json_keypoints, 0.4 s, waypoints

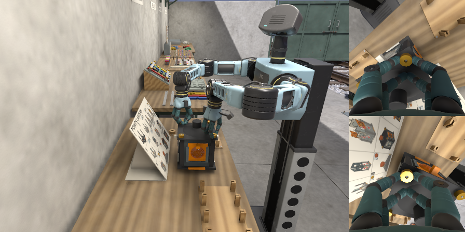R 477 3 197, -4 7 -100, -91 -40 0, 19, tips 18 -17 131, 19 18 131, -19 5 127, -19 -6 126. L 353 126 198, 6 -6 -100, 58 82 -2, 18, tips 19 15 130, 19 -19 131, -19 -6 127, -19 6 127. Base. Camera 492 1059 676, 2 -92 -39, -100 -2 0
{"right": {"points": [481.8, -6.2, 316.5, 495.2, 10.5, 196.8, 459.6, -5.2, 197.0], "thumb": [18.2, -17.4, 130.8], "index": [18.6, 17.7, 131.2], "middle": [-18.6, 5.3, 126.8], "ring": [-18.6, -6.2, 126.5]}, "left": {"points": [345.6, 133.1, 317.2, 363.7, 141.6, 197.3, 341.6, 110.2, 197.9], "thumb": [18.7, 15.3, 130.3], "index": [18.6, -19.3, 131.0], "middle": [-18.6, -5.5, 126.6], "ring": [-18.6, 5.9, 126.7]}, "base": [0.0, 0.0, 0.000]}

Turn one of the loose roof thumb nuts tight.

{"right": {"points": [490.5, -8.1, 316.8, 505.4, -7.6, 197.1, 486.8, 7.4, 197.2], "thumb": [18.4, -1.7, 123.9], "index": [18.6, -6.9, 120.2], "middle": [-18.6, -4.5, 121.8], "ring": [-18.6, 3.5, 121.6]}, "left": {"points": [339.4, 128.0, 316.6, 347.7, 116.4, 196.9, 324.1, 119.8, 197.3], "thumb": [18.6, 1.6, 124.8], "index": [18.6, 4.8, 120.7], "middle": [-18.6, 3.3, 121.7], "ring": [-18.6, -3.9, 121.6]}, "base": [-0.1, 0.1, 0.000]}
